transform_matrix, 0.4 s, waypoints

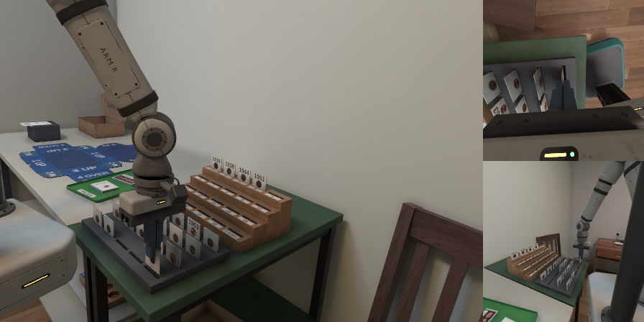R 313 259 887, 0 -1 -100, -21 -98 1, 0. Base. Camera 733 -136 1238, -50 82 -28, 84 54 8
matrix: 0.977 -0.211 -0.004 0.313 -0.211 -0.977 -0.009 0.259 -0.002 0.010 -1.000 0.887; gripper: 0.000
base: 0.000 0.000 0.000

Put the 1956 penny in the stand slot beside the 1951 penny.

matrix: 0.943 0.333 0.002 0.327 0.333 -0.943 -0.008 0.318 -0.001 0.008 -1.000 0.954
base: 0.000 0.000 0.001
